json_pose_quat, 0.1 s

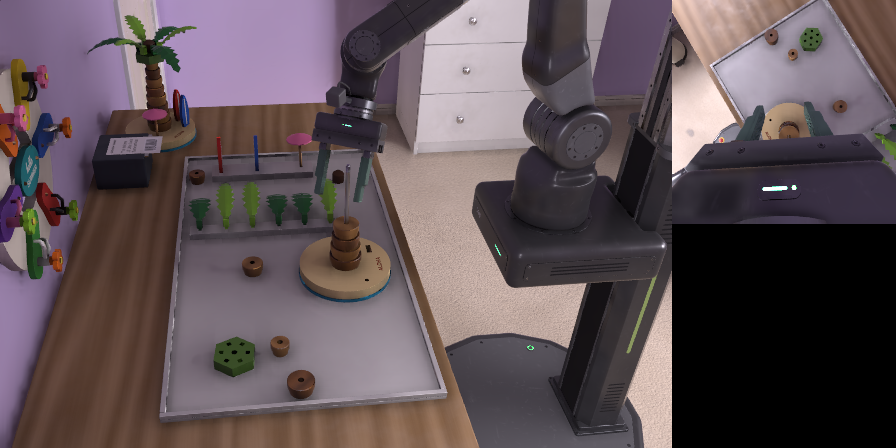R 487 112 217, 22 45 -87, 89 -45 0, 57. Base. Camera 625 1091 838, -11 -81 -57, -99 12 2
{"arm": {"position": [0.487, 0.112, 0.217], "rotation": [0.136, -0.823, -0.507, -0.220], "gripper": 0.057}, "base": [0.000, 0.000, 0.000]}

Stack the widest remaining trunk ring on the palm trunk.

{"arm": {"position": [0.511, 0.169, 0.221], "rotation": [0.140, -0.811, -0.525, -0.216]}}
